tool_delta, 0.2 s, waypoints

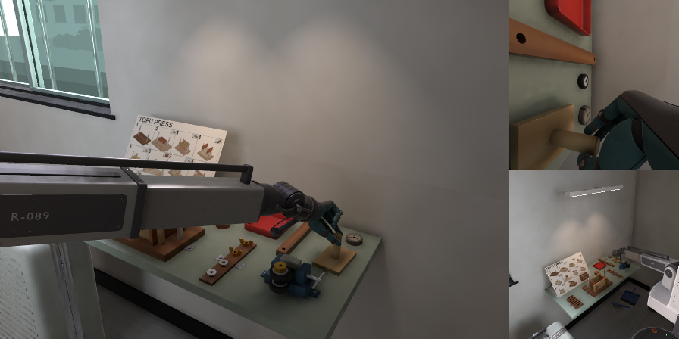R 228 524 866, 71 70 -11, 15 0 99, 21, tips 15 26 122, 24 63 123, 6 61 123, -9 31 78, -19 32 71. Base. Camera 597, 1 36 93, 100 -2 0

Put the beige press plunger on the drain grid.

R500500500500500500484t501508498i500496499m500499499r499500499l500500500 B500500500
